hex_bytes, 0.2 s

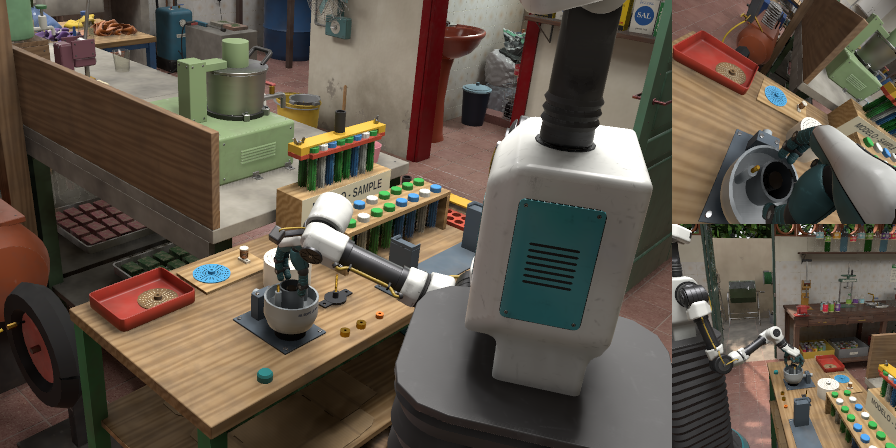R -45 753 1280, 0 100 1, -52 -1 85, 57, tips 15 10 124, 24 82 125, 6 83 126, -10 40 66, -21 39 60. Base. Camera 881, 3 43 90, 100 -6 0

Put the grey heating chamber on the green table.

7F280682F8008008008048008008008007F28008007F2801800800800800800800800800800
